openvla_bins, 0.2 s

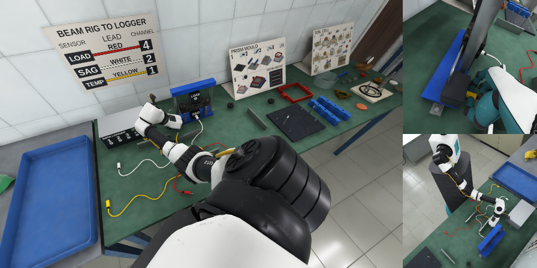R -151 -38 896, -18 42 89, 94 -18 28, 0, tips 16 38 105, 21 59 108, 7 45 62, -10 43 56, -22 42 51. Base. Head -55 51. Camera 703, 0 -62 -78

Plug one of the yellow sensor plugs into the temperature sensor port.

128 127 128 128 128 128 0 127 117 134 127 140 134 128 128 128 128 128 128 128 128 128 128 128 128 128 128
